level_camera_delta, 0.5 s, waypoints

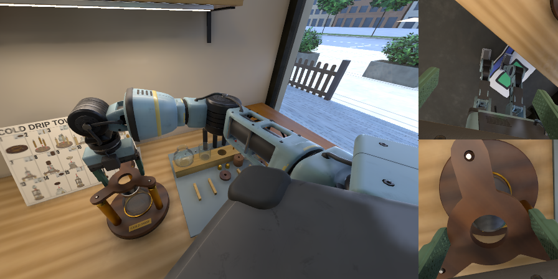R -262 375 295, 0 100 0, 92 0 40, 91. L -278 153 -61, 0 100 0, 64 0 77, 110. Base. Head -50 38. Camera 557, 0 62 79, 100 0 0

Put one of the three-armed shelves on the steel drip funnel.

R500512500500501500491 L500501500500500500500 B500500500 E500499
